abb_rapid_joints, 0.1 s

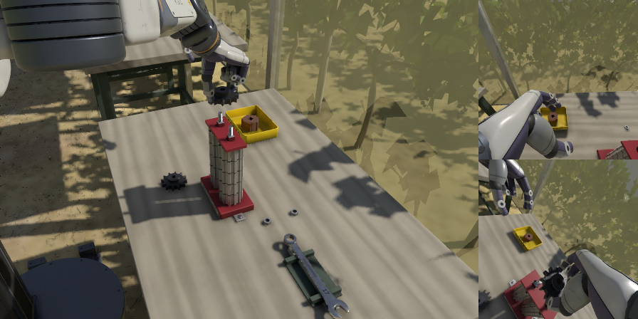R joints 112 54 -120 117 67 -46 51, 541 -184 291, 0 1 -100, 92 38 0, 32, tips 15 14 124, 16 78 125, 6 45 63, -10 43 56, -22 42 51. L joints 53 34 -56 115 32 -75 93, 576 40 292, 15 -55 -82, -96 -26 0, 69, tips 15 -5 124, 24 -89 126, 6 -89 125, -10 -40 66, -21 -39 59. Torso joints 759. Base. Camera 274 -877 677, 32 73 -61, 92 -40 1
T_ROB_R: MoveAbsJ [112.2,54.3,-119.8,116.8,67.5,-46.2,51.1], vmax, fine, tool0;
T_ROB_R: g_MoveTo 32.0;
T_ROB_R: Set_thumb [15.3,14.1,124.3];
T_ROB_R: Set_index [15.6,77.6,125.4];
T_ROB_R: Set_middle [6.1,44.6,63.0];
T_ROB_R: Set_ring [-10.0,42.8,56.0];
T_ROB_R: Set_little [-22.0,41.9,51.1];
T_ROB_L: MoveAbsJ [53.4,34.4,-56.3,115.3,32.3,-74.9,92.8], vmax, fine, tool0;
T_ROB_L: g_MoveTo 68.5;
T_ROB_L: Set_thumb [14.8,-5.1,124.4];
T_ROB_L: Set_index [24.0,-88.5,125.6];
T_ROB_L: Set_middle [5.8,-88.7,125.0];
T_ROB_L: Set_ring [-9.7,-39.9,65.5];
T_ROB_L: Set_little [-21.4,-38.8,59.3];
Set_torso [759.0];
Set_base [0.0,0.0,0.0];

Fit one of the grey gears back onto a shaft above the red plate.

T_ROB_R: MoveAbsJ [111.6,59.0,-121.5,116.1,68.0,-43.8,45.6], vmax, fine, tool0;
T_ROB_R: g_MoveTo 16.6;
T_ROB_R: Set_thumb [16.2,30.7,122.0];
T_ROB_R: Set_index [17.1,61.4,122.8];
T_ROB_R: Set_ring [-10.3,42.2,56.1];
T_ROB_R: Set_little [-21.4,41.5,51.1];
T_ROB_L: g_MoveTo 68.4;
T_ROB_L: Set_thumb [14.8,-5.4,124.4];
T_ROB_L: Set_index [24.0,-89.0,125.5];
T_ROB_L: Set_middle [5.7,-89.2,125.0];
T_ROB_L: Set_ring [-9.8,-39.9,65.7];
T_ROB_L: Set_little [-20.9,-38.9,58.5];
Set_base [0.0,0.1,0.0];
